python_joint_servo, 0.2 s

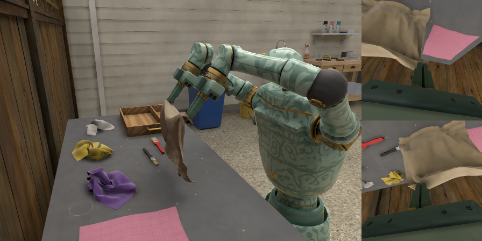R joints 142 28 -91 95 122 -107 102, 606 -105 312, 60 0 -80, 0 100 1, 2. L joints 148 26 -99 95 124 -100 98, 603 98 314, 59 0 -80, 1 100 1, 2. Torso joints 165. Base. Camera 886 816 563, -31 -89 -33, -94 33 0
right.servo_j([2.477, 0.483, -1.581, 1.662, 2.133, -1.873, 1.784])
right.gripper.move(0.002)
left.servo_j([2.590, 0.454, -1.721, 1.651, 2.167, -1.742, 1.712])
left.gripper.move(0.002)
torso.move(0.165)
base.move(0.000, 0.000, 0.000)

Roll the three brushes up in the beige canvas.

right.servo_j([2.499, 0.457, -1.557, 1.589, 2.084, -1.878, 1.734])
right.gripper.move(0.003)
left.servo_j([2.607, 0.440, -1.693, 1.587, 2.112, -1.737, 1.672])
left.gripper.move(0.003)
